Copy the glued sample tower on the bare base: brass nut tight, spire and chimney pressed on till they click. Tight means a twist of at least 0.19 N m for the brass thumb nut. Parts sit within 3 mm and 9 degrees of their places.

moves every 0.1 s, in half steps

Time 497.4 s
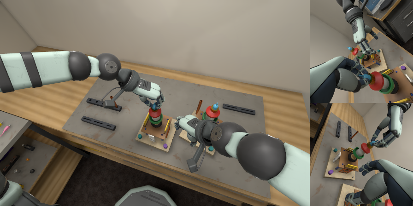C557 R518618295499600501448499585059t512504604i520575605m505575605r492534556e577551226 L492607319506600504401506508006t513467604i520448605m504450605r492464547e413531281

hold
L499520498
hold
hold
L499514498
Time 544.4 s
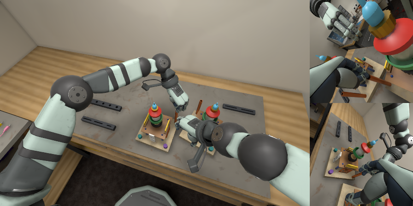C557 R519618295499600501448499585059t512504604i520575605m505575605r492534556e578551226 L515630328505600498434505575000t513455600i520457604m504464599r492466556e445568304

L494518502
hold
L492520502i500496501
Li500495501
L494522502i500494502
Li500494502
Li500493503
Li500495502
L494520502i500496502
L496516501
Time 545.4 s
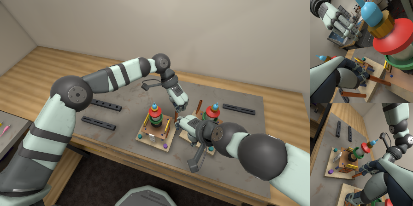C557 R519619295499600501448499585059t512504604i520575605m505575605r492534556e578551226 L515630328505600498434505575000t513455600i519456604m504464599r492466556e445569304

L496512501
L498506501
L499500498i500497501
L499492498
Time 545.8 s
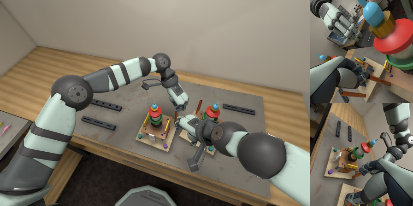C557 R519619296499600501448499585059t512504604i520575605m505575605r492534556e578551226 L515630328504600498434505575000t513455600i520455605m504464599r492466556e445568304

L499484498t499514504m501489506
L500476500t499516504i500495500m501486506
L499470502t499513504i500498500m501489506
L498464507t499517504i500495500m501485506
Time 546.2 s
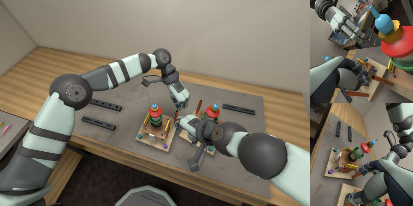C557 R519618295499600501448499585059t512504604i520575605m505575605r492534556e578551226 L516625329505600498434504575000t513465603i520452605m505454604r492466556e445567303

R498498499t500499500i500501500m500501500 L497460513t499509502i500499500m500493502
R499494496 L493460521501496502500t500507501i500495501m500494501
R500490494 L488462524501494502500t500502500i500498500m500498500
R500484492499498498500t500497500i500502500m500502500e503502495 L483464528501492504500t500505500i500495500m500495500
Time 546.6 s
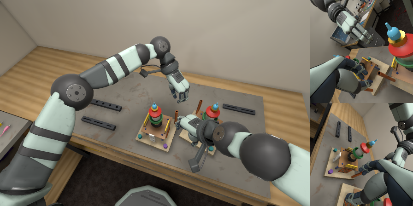C557 R519617295499600501448499585060t512503604i520576605m505576605r492534556e578551225 L515617334504600498432504573012t513473604i520448605m505448605r492466556e445567303

R500480492 L483470528501494504500t500507500i500493500m500493500e508508500
R498484494 L488482518501496502500t500510500i500490500m500490500e508506498
Lt500511500i500489500m500489500e506502498
R499498498i500501500m500501500 L496498499t500501500i500501500m500501500
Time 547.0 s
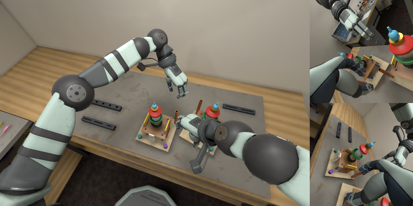C557 R519615294500600500447500585064t512501604i520578605m506578605r492534556e578550224 L513614338502600499430503571034t513483604i520437605m505437605r492466556e446567303

R501492498t501499500m500502500 L490488509502498501500t500501500i500501500m500501500
R502486493m500501500 L479478522501494504500t500501500i500499500m500499500
R502480491t500498500i500502500m500502500 L467472530501490504500t500506500i500494500m500494500
R501480489t500499500i500501500m500501500 L453472532501486502500t500501500i500499500m500499500
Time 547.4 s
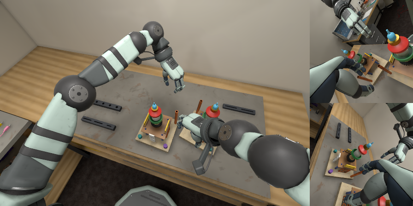C557 R520612293500600500447500585067t513499604i520579605m506579605r492534556e578550222 L509610343500600499426500568037t513485604i520436605m505436605r492466556e447568303

R501478489t500497500i500503500m500503500 L435474533500482500500t500502500i500498500m500498500
R501476489t500499500i500501500m500501500 L421476531500478500500t500501500
R503474489t500497500i500503500m500503500 L414476526500478500500t500505500i500495500m500495500
R506474486t500499500i500501500m500501500 L415476524502478499500t500501500i500499500m500499500
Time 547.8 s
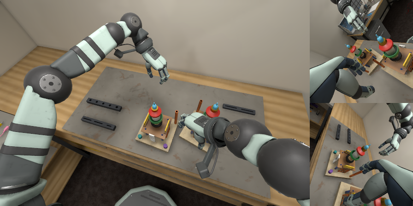C557 R521607291500600501447500585072t513497604i520582605m506582605r492534556e579549219 L493605350500600499417501556041t513488605i520434605m505434605r492466556e434561305

R510474485t500497500i500504500m500504500 L414478520502478499500t500503500i500497500m500497500
R510474485t500499500i500501500m500501500 L411482515500476500500t500506500i500494500m500495500
R510476485t500497500i500503500m500504500 L407488501500472500500t500509500i500491500m500491500
R508476485t500499500i500501500m500501500 L406492491500470500500t500511500i500489500m500489500
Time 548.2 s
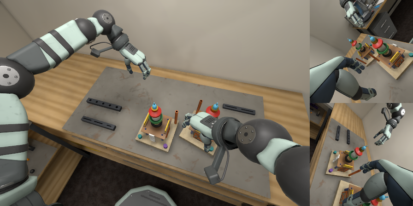C557 R524602288500600500447500585078t512494604i520585605m506585605r492534556e579549214 L474602353501600500408500539054t512494605i520427605m505427605r492466556e418552302

R506476484t500497499i500503499m500504500 L408494484500468500500t500511500i500489500m500488500
R508474485t500499500i500501500m500501500 L410494484500468500500t500512500i500489500m500489500
R511476487t500496499i500503499m500503500 L410492484501470502500t500511499i500490499m500489500e426476459
R511476487t500500501i500499500m500499500 L410492484499470502500e428482458
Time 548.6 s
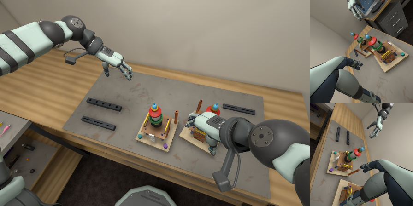C557 R526597285500600501447500585080t512491604i520587605m506587605r492534556e580549210 L455600350500600500402500517081t512508604i520413605m505413606r492466556e400544293

R509478489t500498499i500501499m500503500e503504495 L425492486498476501500t500504499i500497499e444486464
R506482492e504506501 L443492491500482500500e465490472
R505492495 L469494494500490500500
L489496497
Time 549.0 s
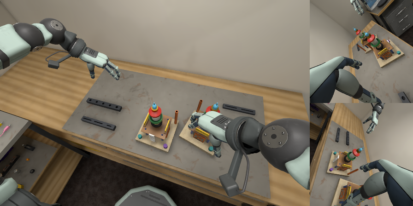C557 R527594284500600500447500585080t512490603i520585606m506589605r492534556e581550209 L445599349501600500400501506081t512511603i520411604m505411605r492466556e391542287

hold
hold
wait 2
Ri500504499
L501498498
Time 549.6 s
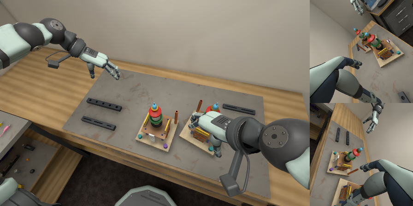C557 R527594284500600500447500585080t512490603i520586605m506590605r492534556e581550209 L445599349500600500400500506081t512511603i520411604m505411605r492466556e391542286

hold
hold
R499498496
hold
hold
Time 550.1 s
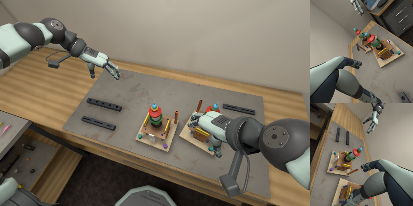C557 R527594284500600500447500585080t512490603i520589604m506590605r492534556e581550208 L446599349500600500400500506081t512511603i520411604m505411605r492466556e391542286

hold
hold
hold
hold
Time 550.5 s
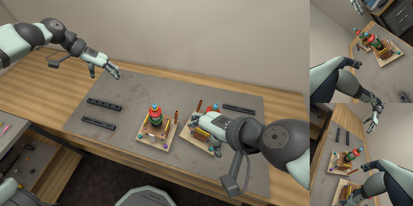C557 R527594284500600500447500585080t512490603i520589604m506590605r492534556e581550208 L446599349500600500400500506081t512511603i520411604m505411605r492466556e391542286

hold
hold
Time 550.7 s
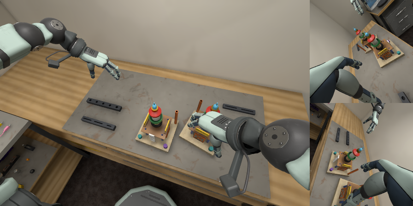C557 R527594284500600500447500585080t512490603i520589604m506590605r492534556e581550208 L446599349500600500400500506081t512511603i520411604m505411605r492466556e391542287

R499500498
hold
hold
hold
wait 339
done
